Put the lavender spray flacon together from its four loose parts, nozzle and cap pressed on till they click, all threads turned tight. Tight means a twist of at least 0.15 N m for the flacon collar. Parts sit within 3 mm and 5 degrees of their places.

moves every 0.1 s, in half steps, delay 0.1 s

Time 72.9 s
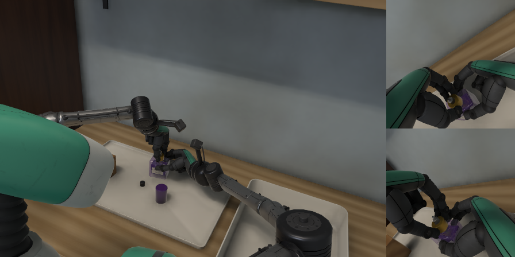C529 R490644454411542518520500598034t515521624i524570625m507570625r490543556l478542551e562605346 L488636453500600500467500406017t520470624i523436626m506440624r490459558l479460552e400595399

L502500499500522500500t494481493i499513495m500504498r499499499l500499499
R500500500500500500500 L500500500500492500500t493480493r499499499l500499499
R500500500 Lt493481493
Lt492481493i499513496r500499499
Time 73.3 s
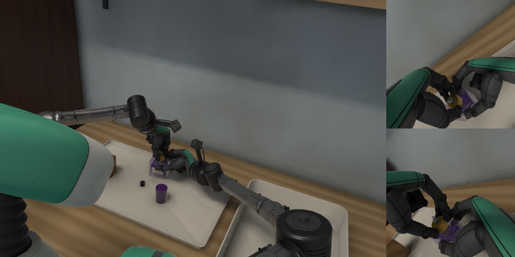C529 R490644454411542519521500598034t515521624i524570625m507570625r490543556l478542551e562605346 L488636453500600500467500406017t518470624i524436625m505439624r490458556l478459551e400594399

hold
hold
R500498500t500515497i499493499m500493498 L500500500500496500500t496489497i499507498m500503499
R500494500t500501500i500499500m500499500 L500500500500492500500t500499500i499501500m500501500
R502494499t500499500i500501500m500501500 L500500500500490500500t500501500i499499500m500499500
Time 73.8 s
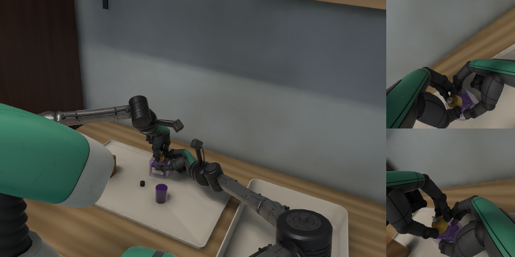C529 R490644454411542519521500598035t515520624i524570626m507570625r490543556l478542551e562605346 L488636453500600500469500405017t518470624i524436625m505439624r490458556l478459551e401594399

R505492497t500499500i500502500m500502500 L500496500500488500500t500501500i500498500m500498500
R522484494t500499500i500502500m500502500 L500478500500488500500t499501500i500498500m500497500
R538476491t500498500i500502500m500502500e515502475 L499456498500488500500t500502500i500497500m500497500
R544470490t500493500i500508500m500508500r500499502l500499501e516500473 L498438496500482500500t499508500i500493500m500491501r500501502l500501502
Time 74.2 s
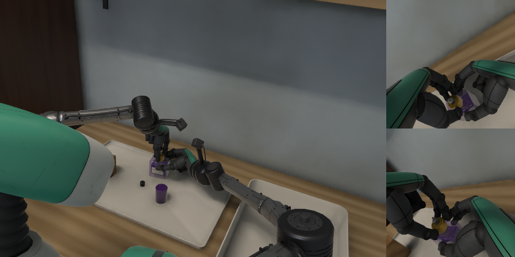C529 R491643453411542518520500598039t515518624i524572626m507572626r490543556l478542551e563604345 L488635453500600500476500403022t518473625i524434626m505437624r490458556l478459551e402594398

R540470490t500497500i500503500m500503500r500500503l500500503e513492476 L497436493501474502500t498501500i500499500m501497501r500502506l500502505
R537456494t500497500i500505500m500505500r500499504l501498505 L491446486501474502500r500500505l500501504
R540448490t500501500r500497504l501499503 L484462479500476500500t498497500r500501503
R550440490i499502500r500497504l501498505 L477486469500478500500r500500502l501500502
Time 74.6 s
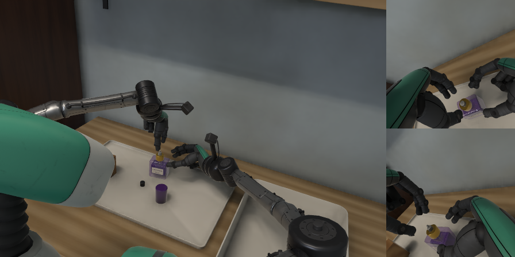C529 R500637452411542519520500598049t515514624i524577626m507577626r490543559l478541554e565603340 L487623452500600500491500400029t517475625i524431626m506432625r490459561l478460555e405588396

R562442486500502500500r500499503 L472508464500476500500t499499500r500500502
R574448488501502502500r500500502 L471532463499472503500m500499500r500500502l500500502
R579458485r500500502l500500502 L472548464498468501500r500500502l500500502
R575472487r500500502 L476562467498466501500r500500502
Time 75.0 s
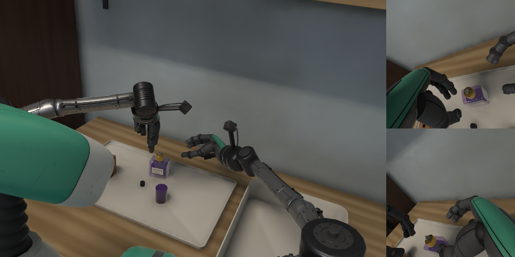C529 R514624449411541520521500598050t515514624i523579626m507579626r490540563l479539558e569599332 L482625444500600500511500401026t515474625i524433626m506433625r490459563l478460557e401588397

R567482488r500500502 L479570474498464501500r500500502
R550494490r500500502 L486572480501466502500l501500501e512522503
R536504492 L489568485501468502500r500501501
L493552490501478502500r500501501
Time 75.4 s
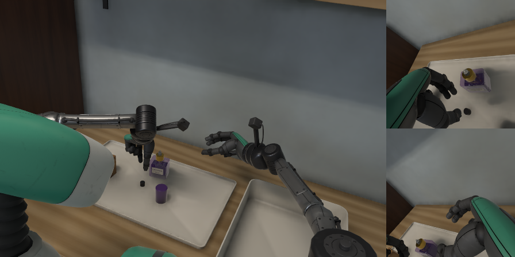C529 R526621447411541519521500598050t515515624i523579626m507579626r490540566l478539560e570600329 L478639440500600501534501406026t515474625i524433626m506432625r490459565l479460559e403592398

R506502499 L496538495498486501500l500501501
L498520496
hold
hold
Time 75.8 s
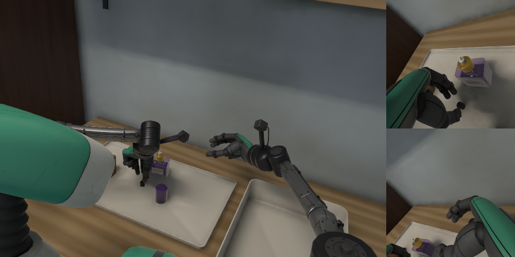C529 R528622447411541519521500598050t515515624i523579626m507579626r490540566l478539560e570601329 L477646439500600500543500410026t515474625i524433626m506432625r490460566l479461560e404595398

hold
L498508501
L497516499
L497522499
L499522498t500497500i500504500m500503500
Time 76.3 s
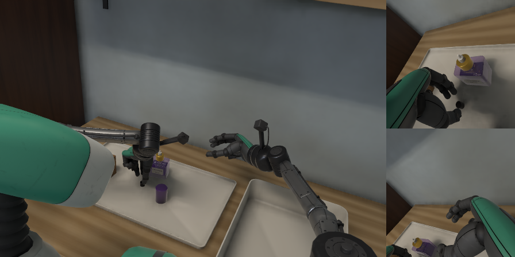C529 R528622446411541519521500598050t515515624i523579626m507579626r490540566l478539560e570601329 L477648438500600500543500410026t515474625i524433626m506432625r490460566l479461560e404597399

L500520500t500495500i500506500m500505500
L500514500t500495500i500506500
L500508500t499495500i500506500m500505500
L499504498t499495500i500506500m500505500
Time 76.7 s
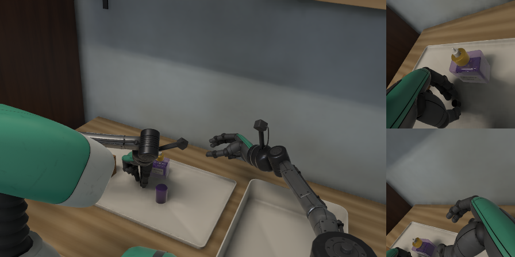C529 R528622447411541519521500598050t515515624i523579626m507579626r490540566l478539560e570601329 L477652439500600500543500410016t516469625i524438626m506437625r490460566l479461560e404598399

Lt500495500i500506500m500505500
Lt500495500m500505500
L500500500t500500499i499501499m500505500
Lm500505500
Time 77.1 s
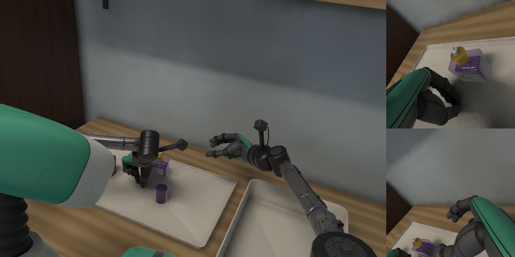C529 R528622446411541519521500598050t515515624i523579626m507579626r490540566l478539560e570601329 L477652438500600500543500410008t515466625i525442626m506443625r490460566l479461560e404598399

Lm500505500
L500486500t501491498i499506499m500501499r500500499l500500499
L502462499500502500500t501485496i499508498m500502497r500500497l501500497
L504438503500504500500t501483496i499508498m500503497e500466496
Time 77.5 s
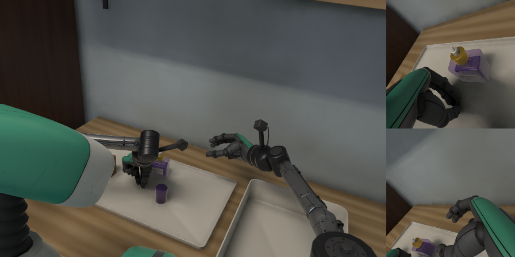C529 R528622447411541519521500598050t515515624i523579626m507579626r490540566l478539560e570601329 L477651439500600500543500409007t515466624i524443626m506445626r490460566l479461559e404597399

L506424508500504500500t501486496r500500497l501499497e503458492
L511420515500506500500i498509497m499505498r500500497l501499497
L516422521500506500500t502487496m499506497
L522432527r500500497l500500498
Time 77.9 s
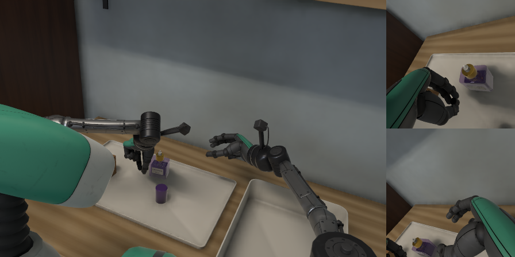C529 R528622446411541519521500598050t515515624i523579626m507579626r490540566l478539560e570601329 L479636441500600500539500408006t514464624i524442626m506444625r490460562l479460555e406590397

L527440534502504499500r500500497l500500498
L529456539502506499500t502485495i498510496l500500498
L531472543t503484494i498511496m500506497r500499498l500499498
L529492539500504500500t503483494m500507497r500499498
